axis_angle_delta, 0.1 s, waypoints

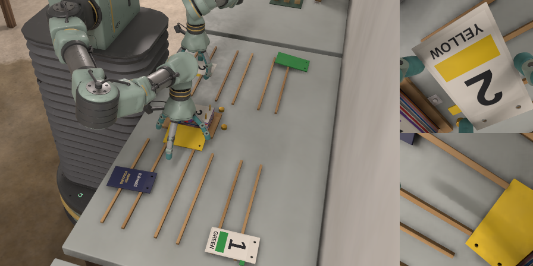R 392 -282 58, 1 -16 -99, -2 99 -16, 142, tips 0 -80 147, 78 45 143, -78 45 143. L 340 37 91, 0 1 -100, -1 100 1, 99, tips 0 61 146, 48 -28 146, -48 -28 147. Base. Camera 717 -1149 968, -21 69 -69, 95 30 2

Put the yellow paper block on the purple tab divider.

right position: 0.2 0.6 -0.7; rotation: 0.84 0.46 -0.30 0.1; thumb: 0.0 0.0 0.0; index: 0.0 0.0 0.0; middle: 0.0 0.0 0.0
left position: 0.0 0.0 0.0; gripper: 9.7; thumb: 0.0 -0.3 0.0; index: 0.0 0.1 0.0; middle: 0.0 0.1 0.0
base: 0.0 0.1 0.0
